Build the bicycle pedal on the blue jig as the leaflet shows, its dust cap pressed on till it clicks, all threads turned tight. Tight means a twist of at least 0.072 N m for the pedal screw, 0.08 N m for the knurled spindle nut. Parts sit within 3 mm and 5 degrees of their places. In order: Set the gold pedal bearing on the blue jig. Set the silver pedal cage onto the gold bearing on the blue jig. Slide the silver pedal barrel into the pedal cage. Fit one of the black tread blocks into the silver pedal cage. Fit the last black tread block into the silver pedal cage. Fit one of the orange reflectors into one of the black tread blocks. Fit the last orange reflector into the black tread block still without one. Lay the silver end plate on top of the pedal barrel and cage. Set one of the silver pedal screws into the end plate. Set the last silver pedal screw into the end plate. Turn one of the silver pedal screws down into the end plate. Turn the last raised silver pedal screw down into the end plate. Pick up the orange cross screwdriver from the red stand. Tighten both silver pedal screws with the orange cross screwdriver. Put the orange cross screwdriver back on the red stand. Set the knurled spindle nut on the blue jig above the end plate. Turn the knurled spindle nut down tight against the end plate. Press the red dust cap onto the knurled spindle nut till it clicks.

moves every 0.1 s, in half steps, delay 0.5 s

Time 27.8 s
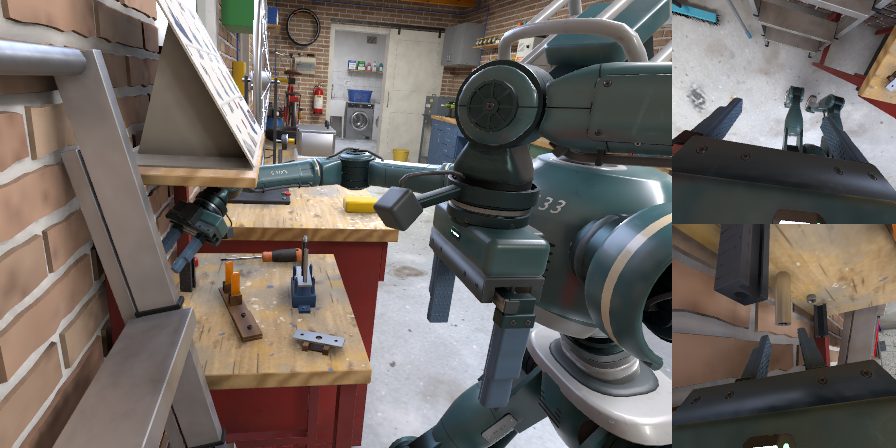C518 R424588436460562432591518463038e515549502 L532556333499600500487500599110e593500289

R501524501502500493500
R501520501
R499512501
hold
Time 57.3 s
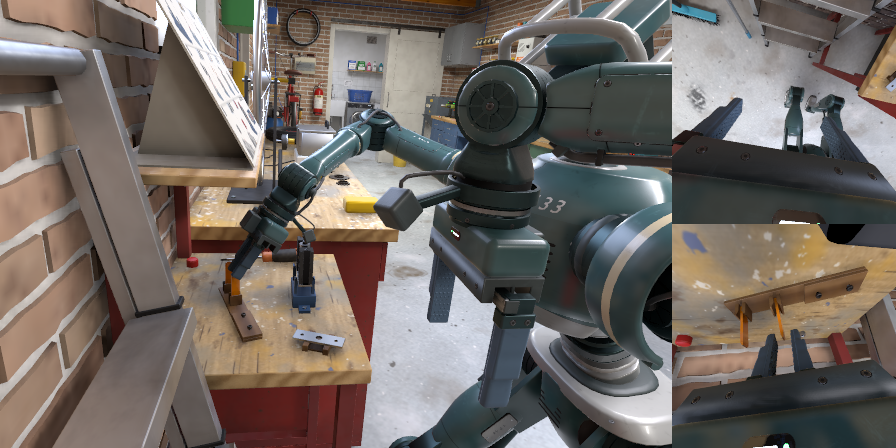C518 R457593441449582475544500410020e526525513 L532556333499600500487500599110e593500289

hold
hold
R500488500
R500476500
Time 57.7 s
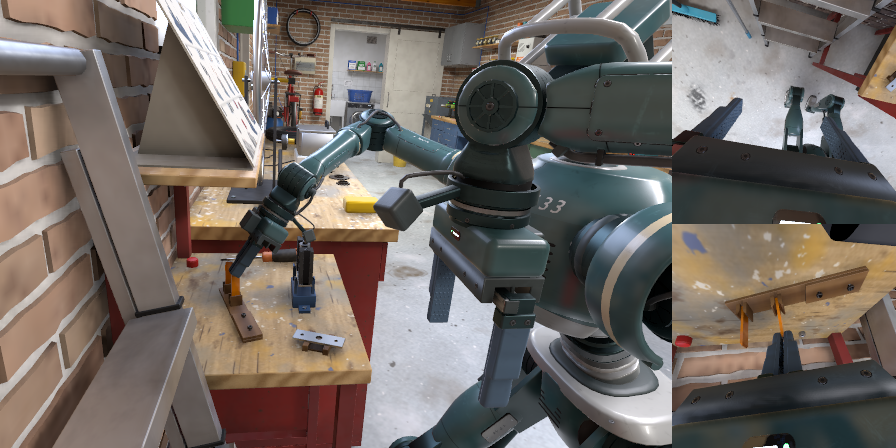C518 R457593441449582475544500410003e526526513 L532556333499600500487500599110e593500289

R500468500499502501500
R506470503496504504500
R521482510491508508500e524496524
R541490519489512511500
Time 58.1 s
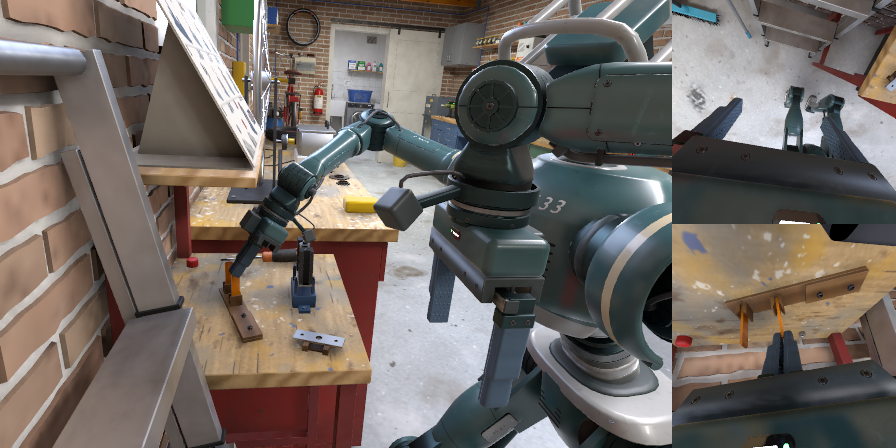C518 R457593441449582475544500410003e526526513 L532556333499600500487500599110e593500289

R558484533491516508500 L500500500
R564470543496516501500
R559444546500514497500
R550424546503514494500e555484530
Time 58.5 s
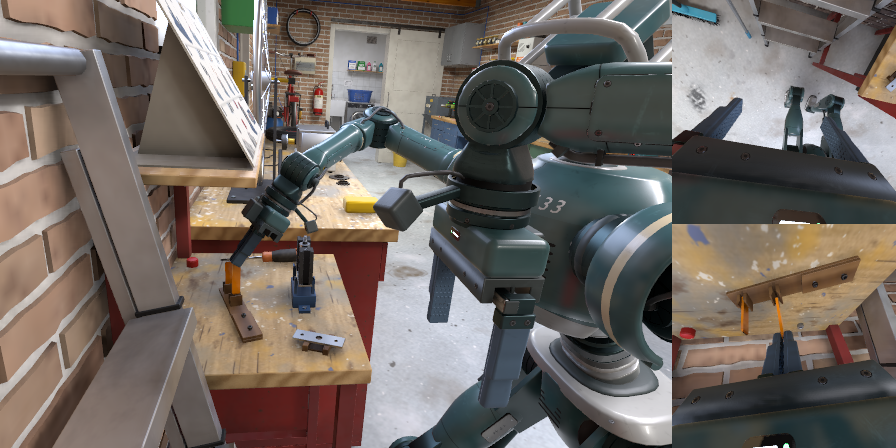C518 R457587441447581474542499409003e527524514 L532556333499600500487500599110e593500289

R545412546506514494500
R543414544507514493500
R547436543506514492500
R550460540506514492500
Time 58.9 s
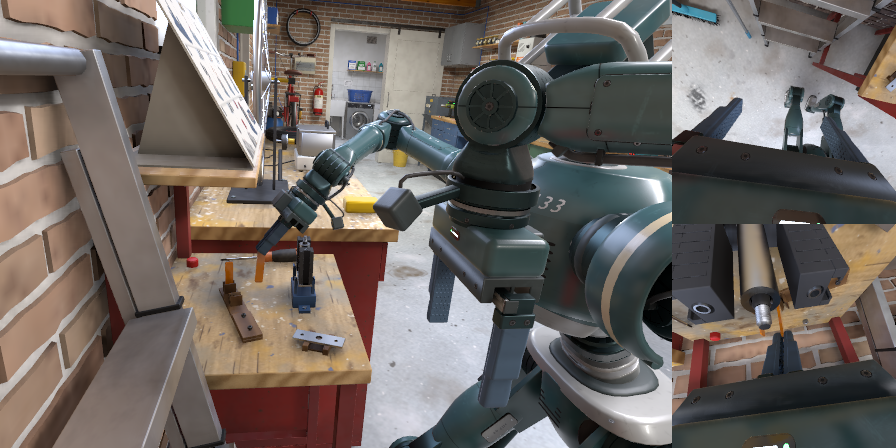C518 R470581449441577476532495405003e538526524 L532556333499600500487500599110e593500289

R542486532504510493500
R529502522503506494500
R515506510503504497500
R506502503501502499500
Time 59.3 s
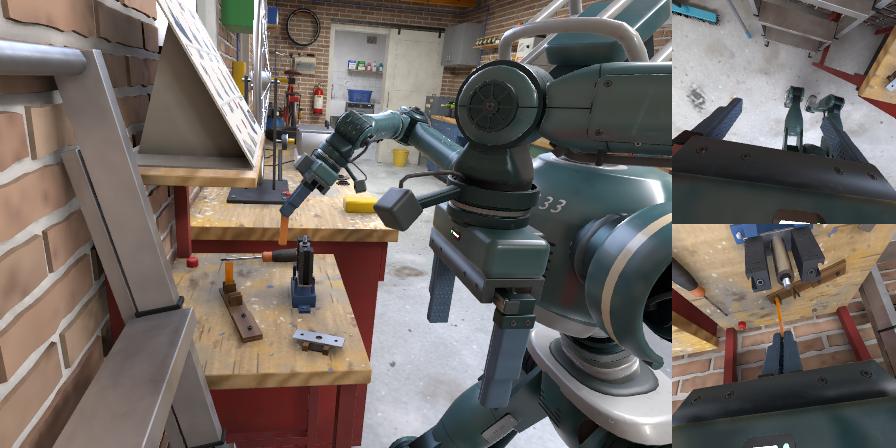C518 R479564458441579485522498402003e549524530 L532556333499600500487499599110e593500289

hold
hold
R500502500
R499508499
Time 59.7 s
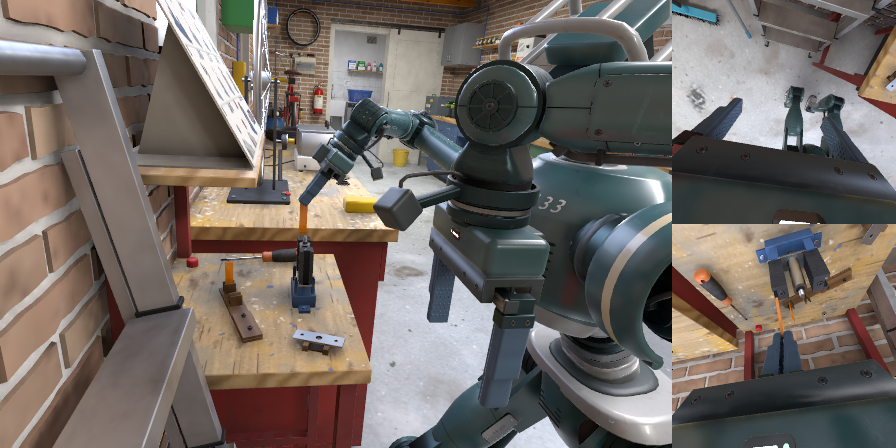C518 R488561464444582491515500401003e554526534 L532556333499600500487500599110e593500289

R499512499
R500512500
R501510499
R500508500
hold
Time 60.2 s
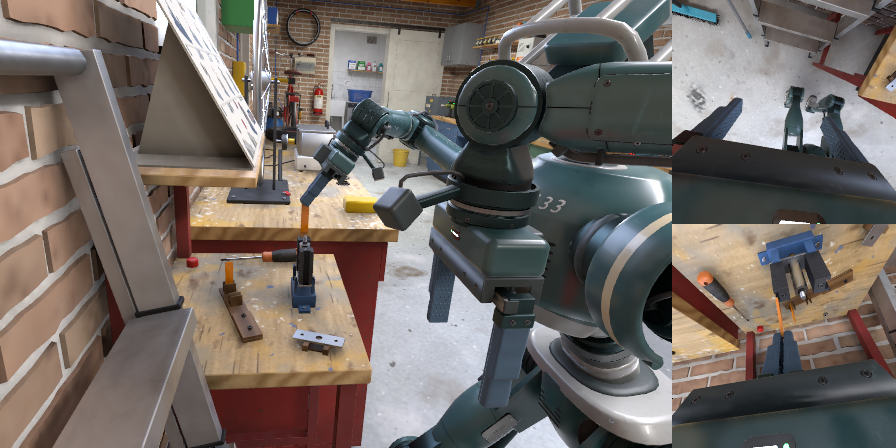C518 R488562464444582492515500401003e554526534 L532556333499600500487500599110e593500289

R500502500
hold
hold
R500510500500500500509
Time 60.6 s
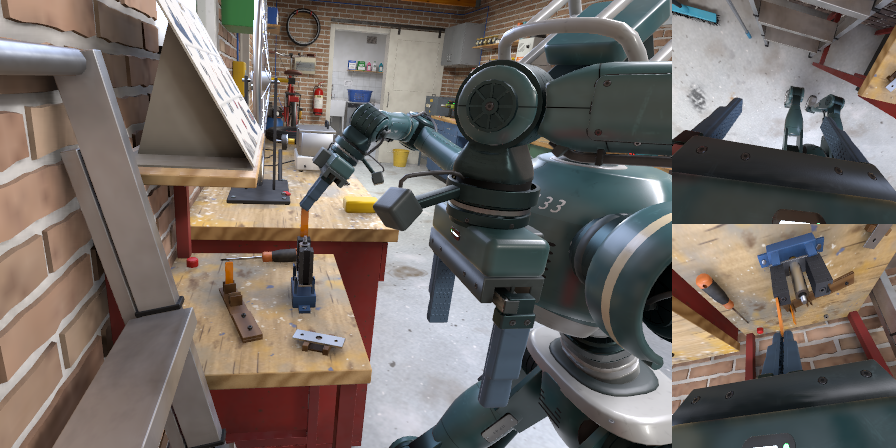C518 R488564464444582492515500401003e554527534 L532556333499600500487500599110e593500289

R500522500
R500534500
R500540500
R500540500500498500509
R500540500
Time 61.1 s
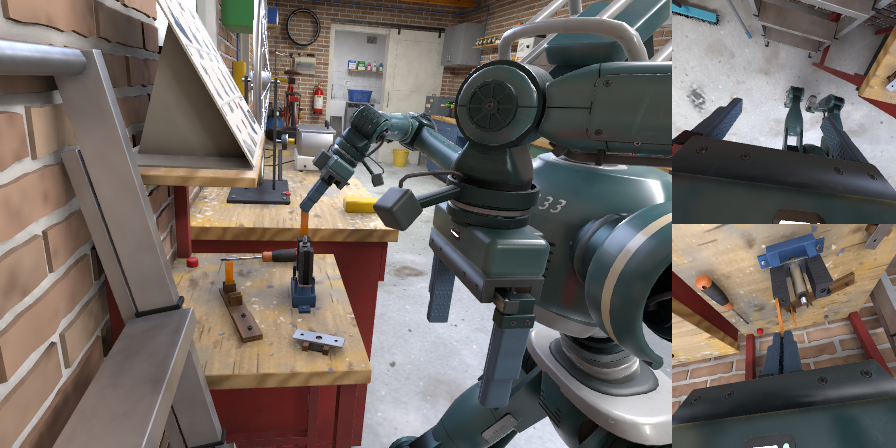C518 R488565464444582492515500401003e554527534 L532556333499600500487500599110e593500289

R500532500
R500520500
R501510501
hold
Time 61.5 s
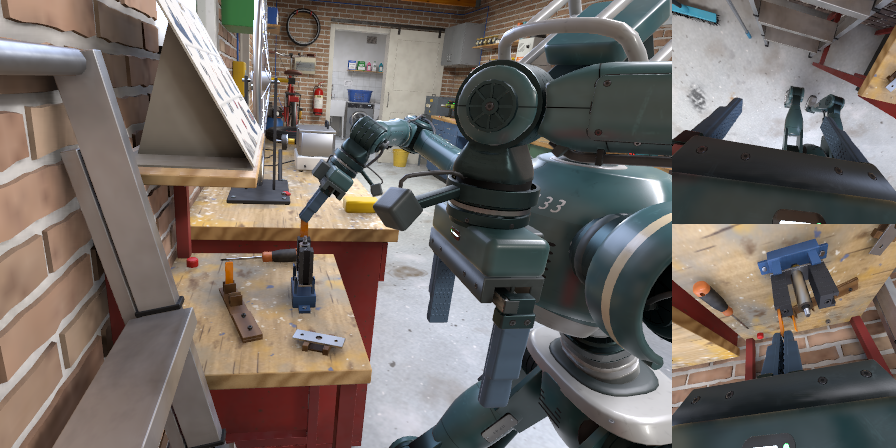C518 R488571464444582492515500401004e554529535 L532556333499600500487500599110e593500289

R500500500
hold
R500500500500500500512
R500500500
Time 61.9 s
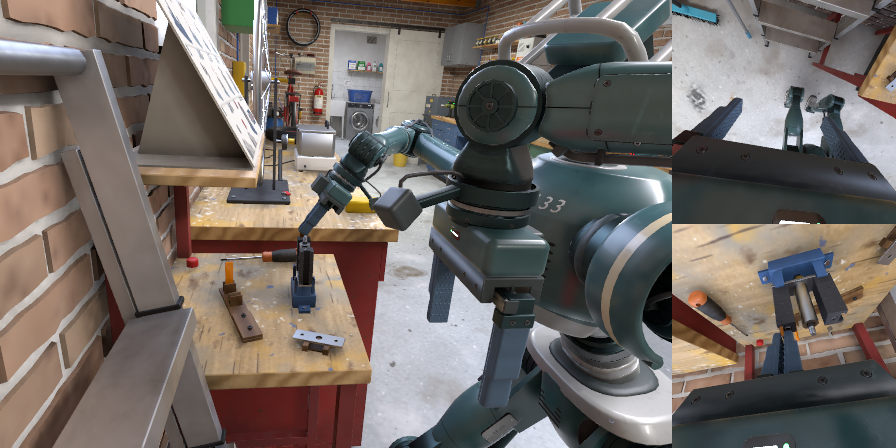C518 R488578464444583491516500401004e554532535 L532556333499600500487500599110e593500289

hold
hold
hold
hold
hold
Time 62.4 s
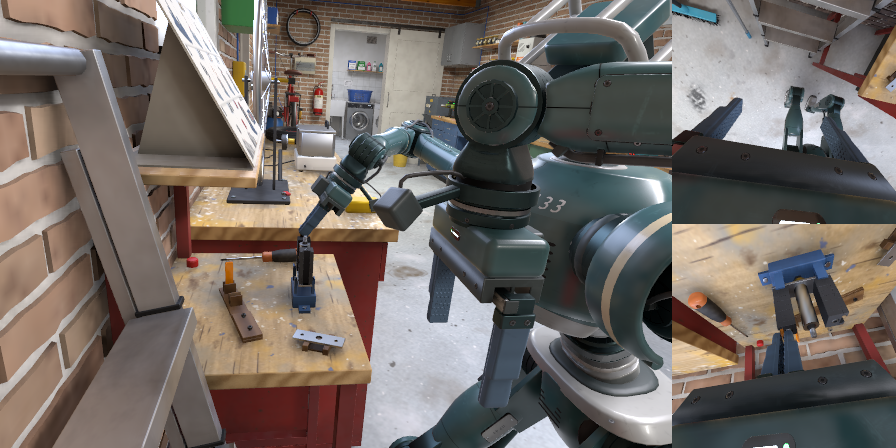C518 R488578464444583491516500401008e554532535 L532556333499600500487500599110e593500289

R496492499
R487486496500496503504
R468492490499490504500
R446506482497486506500
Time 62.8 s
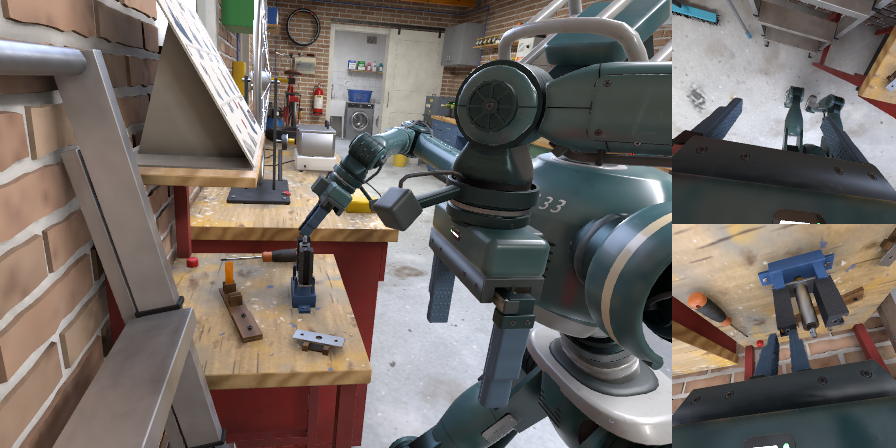C518 R488578464444582491516500401016e554532535 L532556333499600500487500599110e593500289

R425526478496482507500
R415540476496480510500
R410542476496478510500
R410532476497478511500e452498471
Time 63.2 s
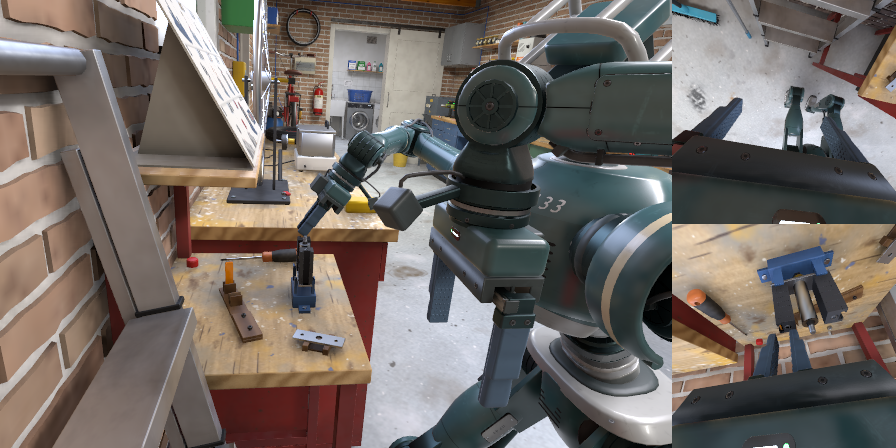C518 R487577464444582490517500401020e553531535 L532556333499600500487500599110e593500289

R414518478497482511500e454492467
R422508481498484510500e459488467
R449508488500488506500e472496477
R472510494500494503500e483504488
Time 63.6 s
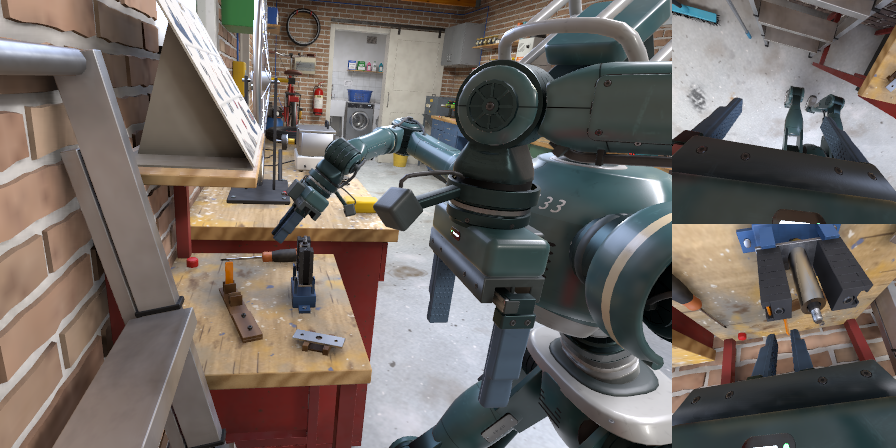C518 R472581459442579481529498404020e546531531 L532556333499600500487500599110e593500289

hold
R497502500501498501500
hold
R500500500500500500500
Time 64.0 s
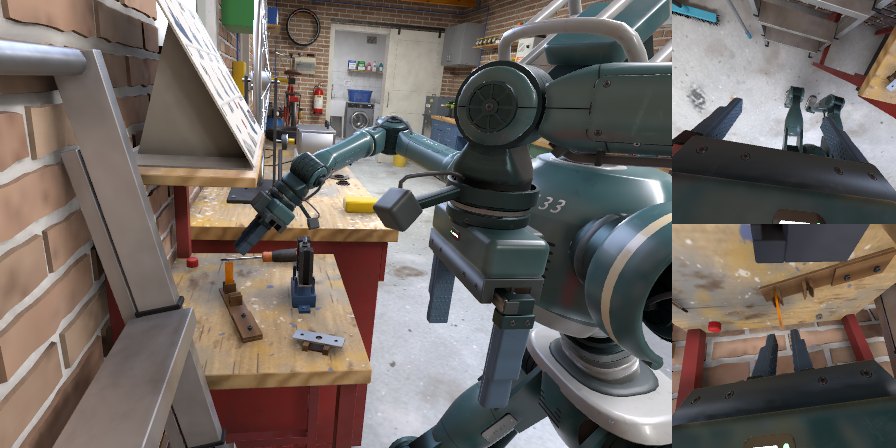C518 R454586454440574471542499409020e536529524 L532556333499600500487500599110e593500289

R500502500
R501510499
R503518497499502499500
R503522497
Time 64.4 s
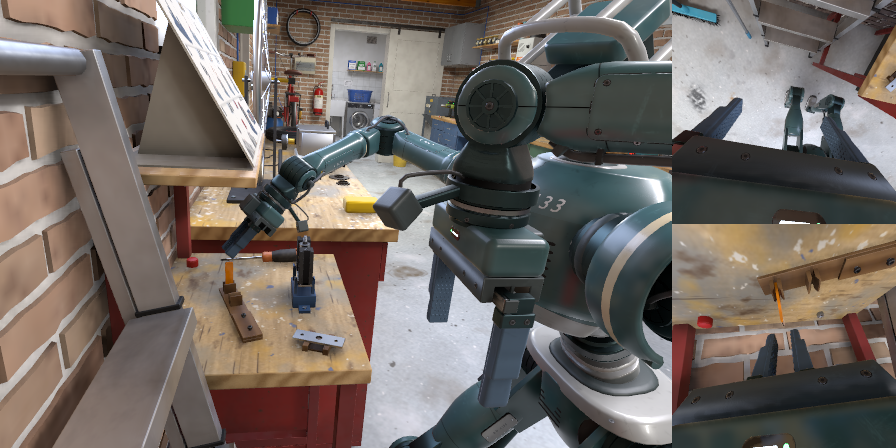C518 R450587454439574470545500411020e534530523 L532556333499600500487500599110e593500289

R501520499
R500514500
hold
hold
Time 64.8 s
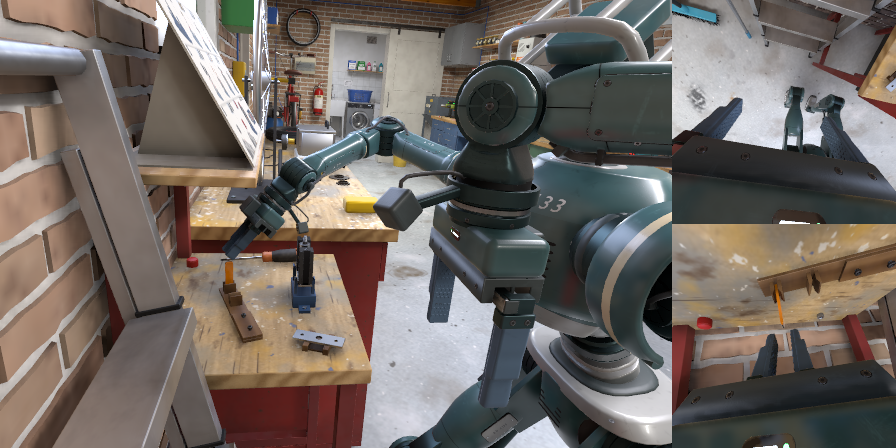C518 R450589454440574470545500411020e534530523 L532556333499600500487500599110e593500289

R500498500500500500481
hold
hold
hold
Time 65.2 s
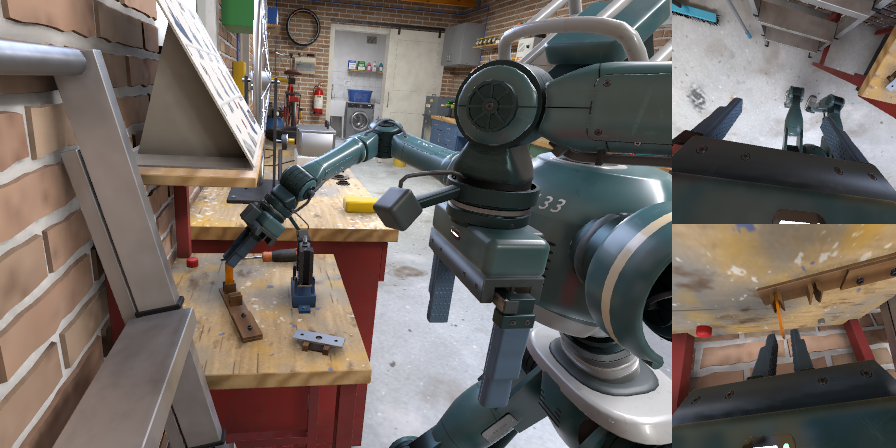C518 R451592453440574470544499410020e533531522 L532556333499600500487500599110e593500289

hold
hold
hold
hold
R500490500
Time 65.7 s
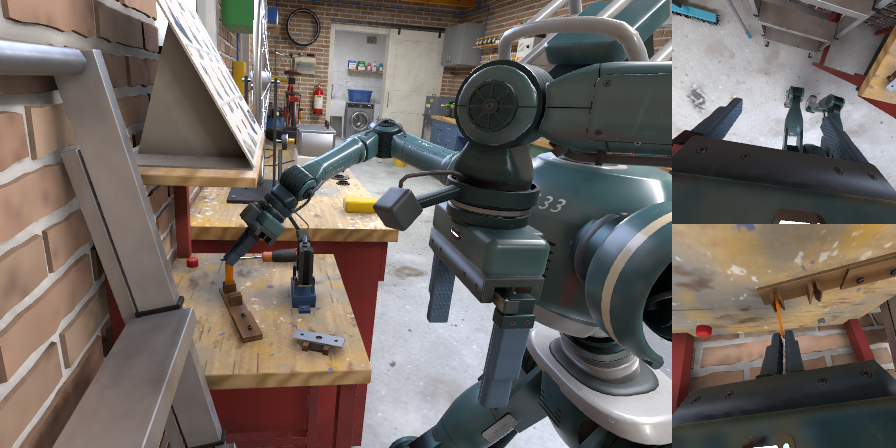C518 R451592453440574470544499410004e533531522 L532556333499600500487500599110e593500289

R500478500
R501470501499500501500
R508470500497502503500
R527476496490506504500
R545480492484508507500
R564472488482512507500e543512533
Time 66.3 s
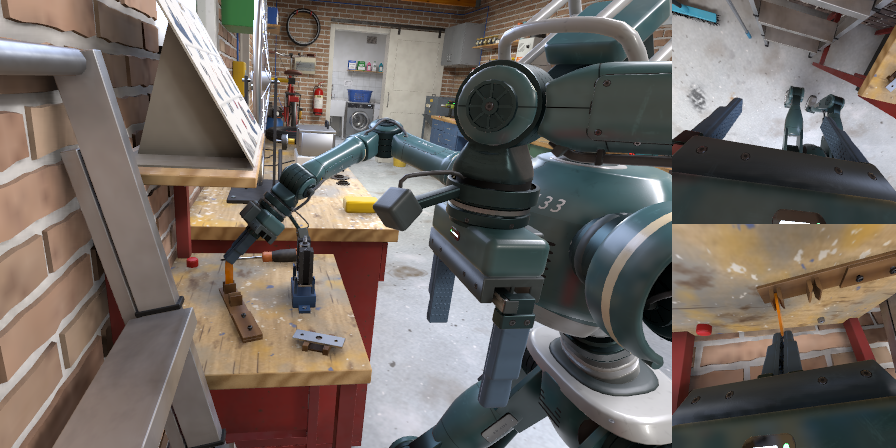C518 R450591453440574470544499410003e533531523 L532556333499600500487500599110e593500289

R574458481482514504500e542506529
R574440478489514500500e532494519
R570428480499514496500e517476503
R570424483507516493500
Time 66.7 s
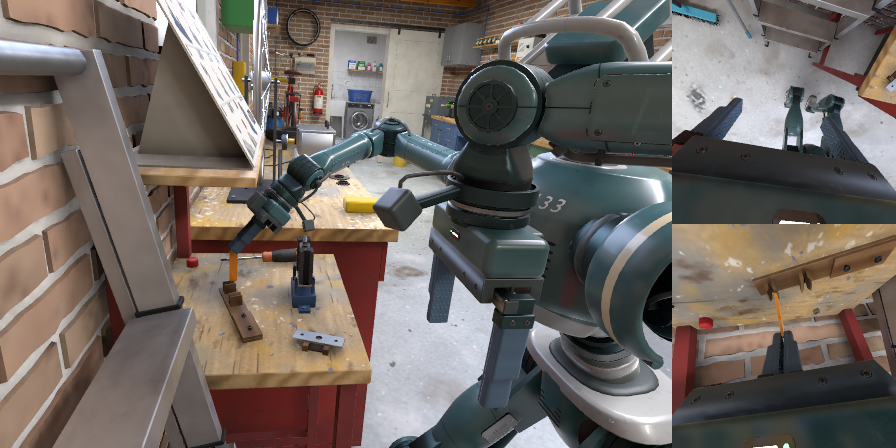C518 R454585453437571468541496409003e536531525 L532556333499600500487500599110e593500289

R572428483510516493500
R575444483514516492500
R571464484517516492500
R551488489516514493500
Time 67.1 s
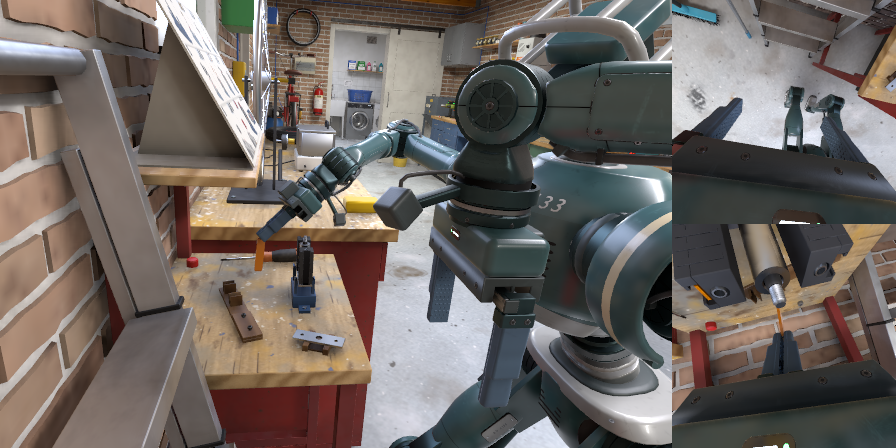C518 R470574449432566468532487406003e545532531 L532556333499600500487500599110e593500289

R531504495511510494500e486466477
R513508499
hold
hold
